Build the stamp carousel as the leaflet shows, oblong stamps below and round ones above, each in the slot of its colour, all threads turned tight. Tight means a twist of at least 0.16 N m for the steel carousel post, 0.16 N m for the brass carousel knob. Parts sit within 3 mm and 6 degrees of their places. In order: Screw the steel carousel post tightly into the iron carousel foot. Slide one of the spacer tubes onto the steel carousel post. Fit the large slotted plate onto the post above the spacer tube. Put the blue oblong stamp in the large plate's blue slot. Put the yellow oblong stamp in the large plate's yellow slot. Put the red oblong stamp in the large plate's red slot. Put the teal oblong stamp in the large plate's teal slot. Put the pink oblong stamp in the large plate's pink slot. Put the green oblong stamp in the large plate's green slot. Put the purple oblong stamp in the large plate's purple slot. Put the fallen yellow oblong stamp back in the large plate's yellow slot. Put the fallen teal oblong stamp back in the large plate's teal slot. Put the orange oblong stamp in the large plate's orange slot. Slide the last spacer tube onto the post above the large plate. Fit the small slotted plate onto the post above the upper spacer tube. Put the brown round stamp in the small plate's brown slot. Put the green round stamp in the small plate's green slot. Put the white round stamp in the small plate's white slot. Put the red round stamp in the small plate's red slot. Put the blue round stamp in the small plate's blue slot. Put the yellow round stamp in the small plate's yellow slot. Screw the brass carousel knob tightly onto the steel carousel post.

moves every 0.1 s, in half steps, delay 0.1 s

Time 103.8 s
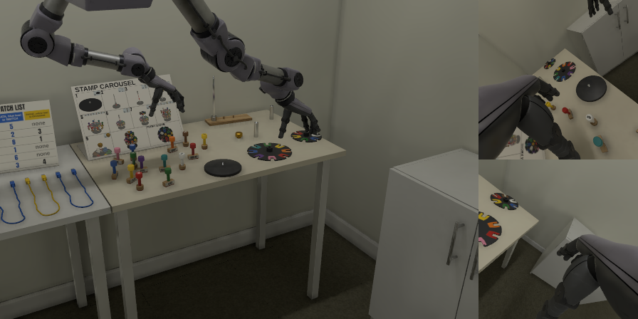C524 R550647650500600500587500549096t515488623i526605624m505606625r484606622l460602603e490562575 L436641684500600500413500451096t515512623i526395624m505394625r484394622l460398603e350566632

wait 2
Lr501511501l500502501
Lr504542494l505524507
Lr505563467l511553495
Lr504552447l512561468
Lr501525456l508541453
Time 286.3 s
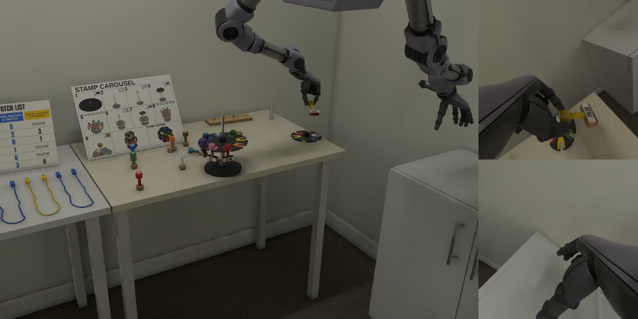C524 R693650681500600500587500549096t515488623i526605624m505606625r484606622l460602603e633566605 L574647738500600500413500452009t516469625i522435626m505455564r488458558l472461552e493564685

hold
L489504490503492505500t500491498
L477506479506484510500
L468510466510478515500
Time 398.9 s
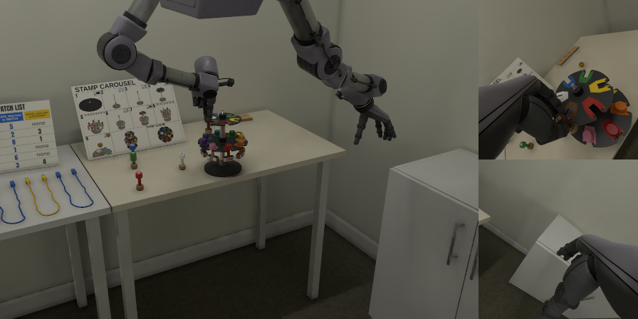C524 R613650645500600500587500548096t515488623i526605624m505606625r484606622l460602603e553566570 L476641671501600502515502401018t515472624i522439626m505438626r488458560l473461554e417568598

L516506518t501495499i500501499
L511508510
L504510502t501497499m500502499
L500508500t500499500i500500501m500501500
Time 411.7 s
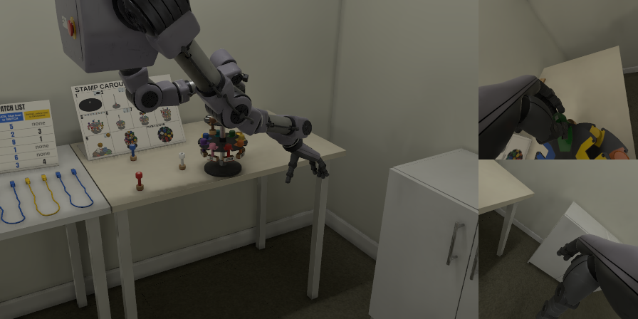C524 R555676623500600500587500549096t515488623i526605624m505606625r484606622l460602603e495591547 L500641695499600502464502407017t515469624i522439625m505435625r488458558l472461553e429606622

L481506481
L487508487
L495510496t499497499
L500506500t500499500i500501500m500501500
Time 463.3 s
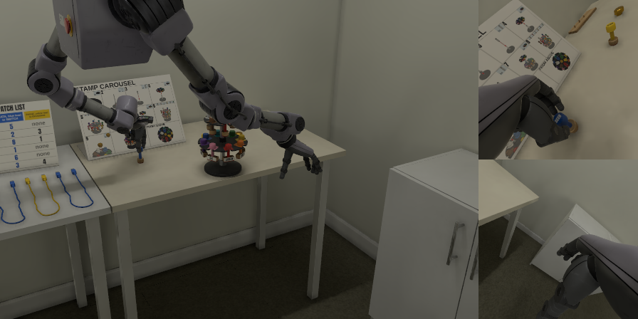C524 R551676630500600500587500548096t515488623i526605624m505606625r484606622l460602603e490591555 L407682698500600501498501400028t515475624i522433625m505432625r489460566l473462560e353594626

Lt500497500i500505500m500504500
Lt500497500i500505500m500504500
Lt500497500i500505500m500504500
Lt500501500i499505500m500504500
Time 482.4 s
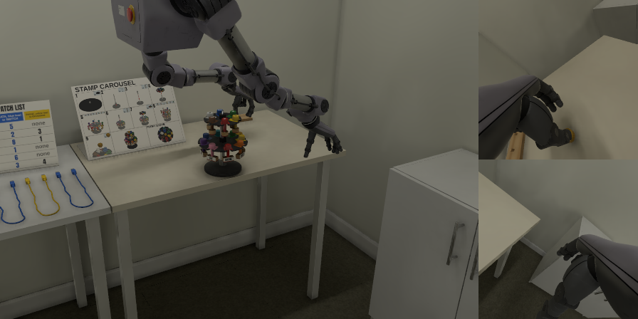C524 R576676674500600500587500548096t515488623i526605624m505606625r484606622l460602603e516591599 L507668757500600500416501446043t515482625i523424625m505424626r489460566l473463559e431604688

L482538538501488502500
L489522519
hold
hold
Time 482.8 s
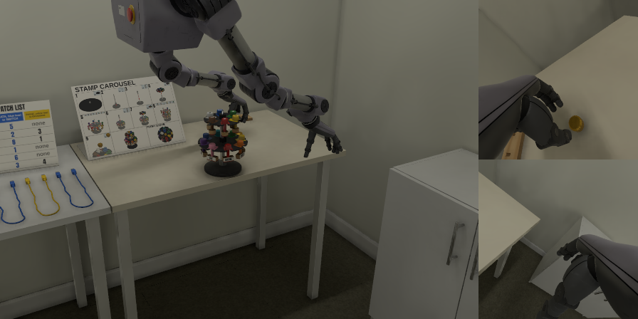C524 R576676675500600500587500548096t515488623i526605624m505606625r484606622l460602603e516591599 L502679766500600499422499437043t515482625i523424625m505424626r489460566l473463559e437601692

hold
hold
hold
L503500501
hold
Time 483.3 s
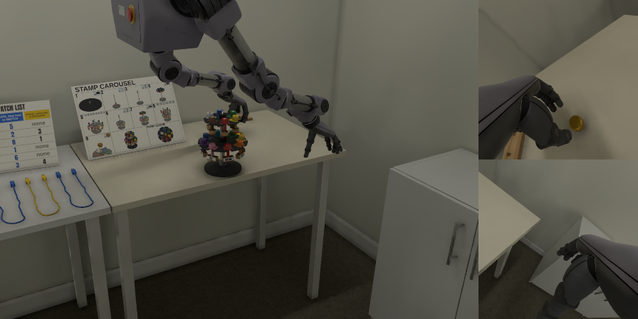C524 R576676674500600500587500548096t515488623i526605624m505606625r484606622l460602603e516591599 L501679767499600500422500437043t515482625i523424625m505424626r489460566l473463559e437601692

hold
hold
L501522494
L505542492499500498500
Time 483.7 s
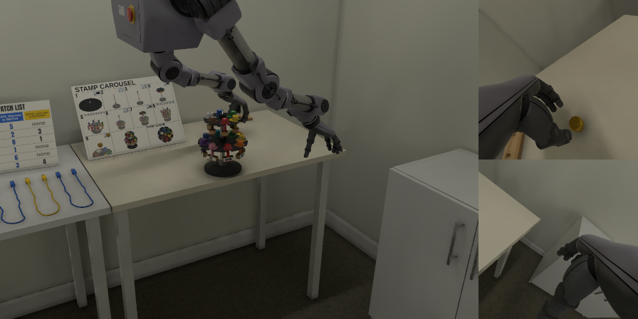C524 R576676674500600500587500548096t515488623i526605624m505606625r484606622l460602603e516591599 L502679767499600500422500437043t515482625i523424625m505424626r489460566l473463559e437601692

L508550490
L506546494502500499500
L502540496
L501532497
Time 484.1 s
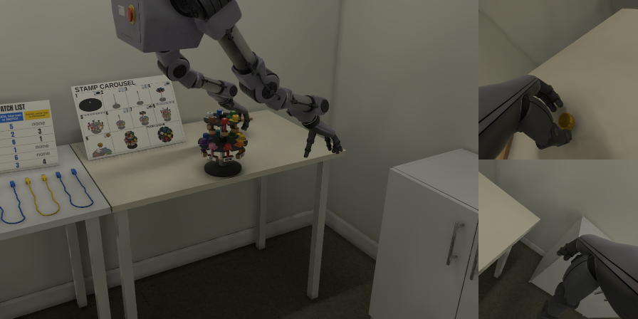C524 R576676675500600500587500548096t515488623i526605624m505606625r484606622l460602603e516591599 L503689765500600500422500437043t515482625i523424625m505424626r489460566l473463559e445600692

L500516500
L500506500
hold
Lt500496500i500502500m500502500
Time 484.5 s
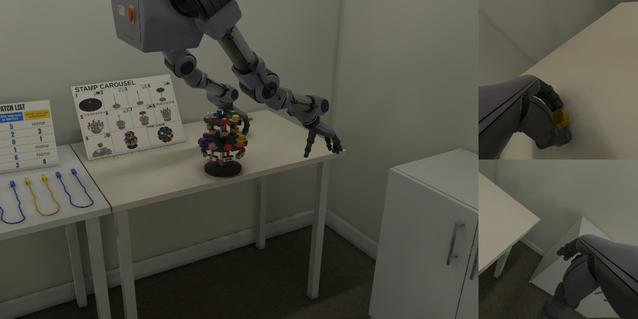C524 R576676674500600500587500548096t515488623i526605624m505606625r484606622l460602603e516591599 L503693765500600500422500437043t515482625i523424625m505424626r489460566l473463559e450598694

Lt500493500i500505500m500506500
hold
Lt500494500i500505500m500506500
Lt500495500i499505500m500506500
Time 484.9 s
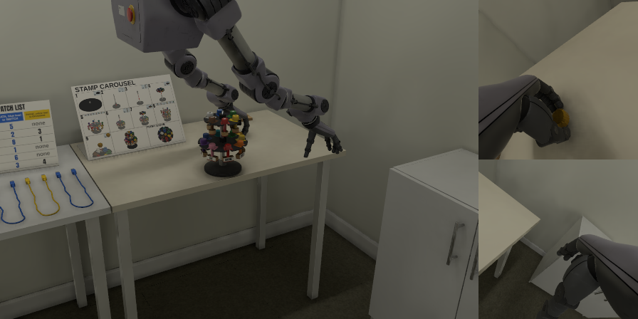C524 R576676674500600500587500548096t515488623i526605624m505606625r484606622l460602603e516591599 L503693765500600500422500437033t515477625i523428625m505429626r489460566l473463559e450598694

Lt500495500i500505500m500506500
Lt500500499i499505500m500501500
Lt500498499i500501500m500502499
Lt500493498i500502499m500504498
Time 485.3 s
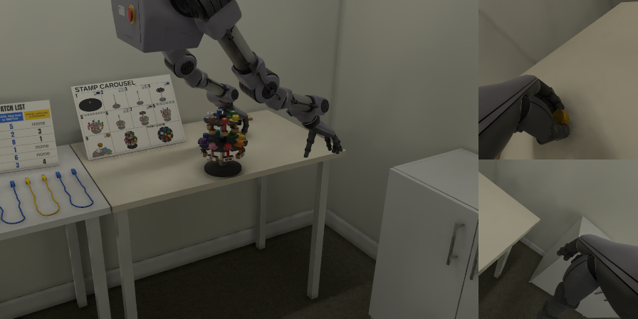C524 R576676675500600500587500548096t515488623i526605624m505606625r484606622l460602603e516591599 L503693765500600500422500437027t515474625i522433626m505433626r489460566l473463559e450598694

Lt501487498i500503499m500506498r500500497l500500498
Lt501489498
Lr500500497l500500497
Li500504499r500500497
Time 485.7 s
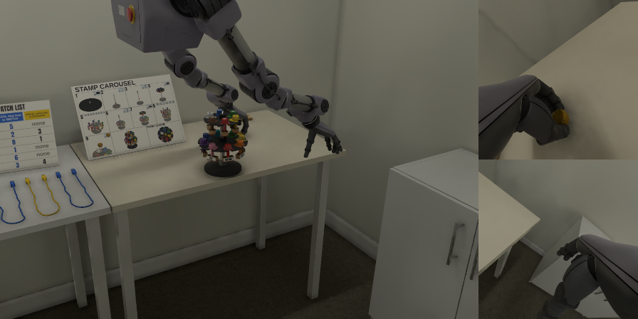C524 R576676674500600500587500548096t515488623i526605624m505606625r484606622l460602603e516591599 L503693765500600500422500437025t515473625i522433625m505433626r489460564l473463558e450598694

Ll500500498
Lr500500497l500500498
L500498500r500499497l500500498
L501480502l500499498
L500460500t500492498i500503499m500505498r500499498l500499498
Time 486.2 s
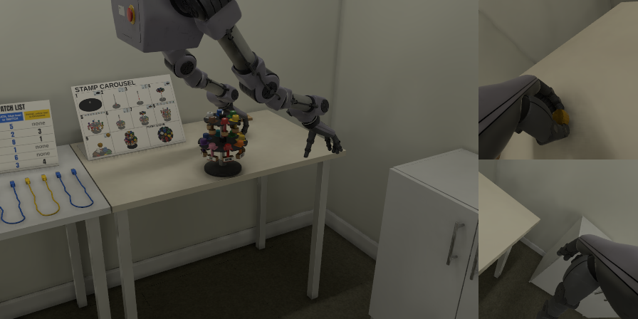C524 R576676674500600500587500548096t515488623i526605624m505606625r484606622l460602603e516591599 L503693765500600500422500437025t515473625i522433625m505433626r489460559l473463555e449598694

L490438492r500499498
L479424482r500499499l500499499
L470414476t501491498
L468412473l500499499
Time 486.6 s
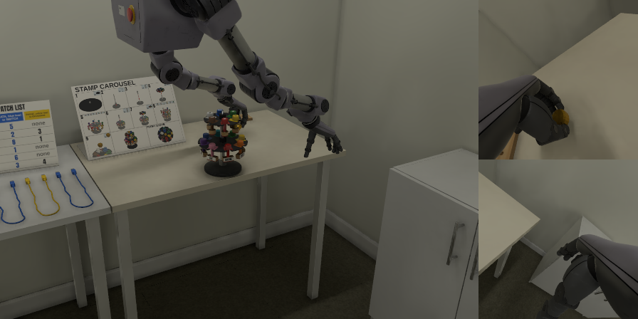C524 R576676674500600500587500548096t515488623i526605624m505606625r484606622l460602603e516591599 L501681763500600500422500437026t515474624i522433625m505433626r488458557l473462553e435603689

L467412471l500499499
L470416472
L476432477
L482450483
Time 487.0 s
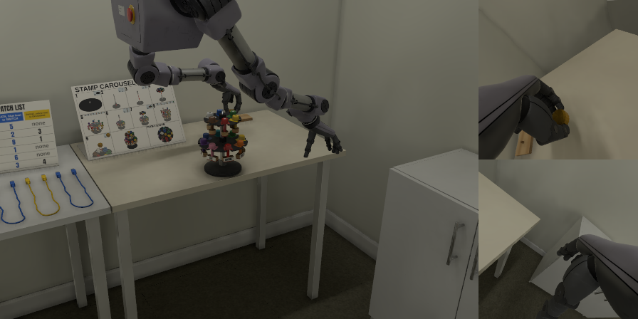C524 R576676674500600500587500549096t515488623i526605624m505606625r484606622l460602603e516591599 L494663757500600501422501437026t515474625i522433625m505433626r488458557l472460552e415603688

L492472491
hold
hold
L500500500
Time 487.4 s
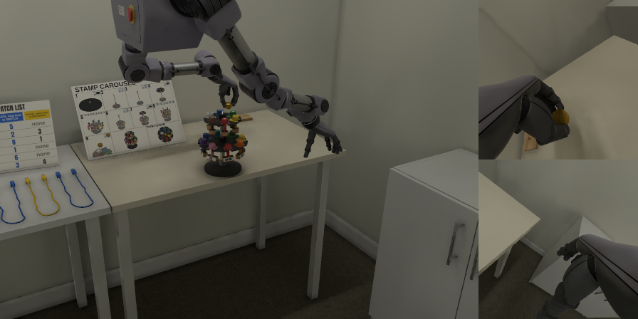C524 R576676674500600500587500548096t515488623i526605624m505606625r484606622l460602603e516591599 L492656755500600500422500437026t515474625i522433625m505433626r488458557l472460552e409601689

hold
R500492500e500492500 L500492500e501492502
R500476500e500478500 L501476502e501478502
R500462500e497464499 L501460502e501462502
R500452500e493462497 L500450500e499456503
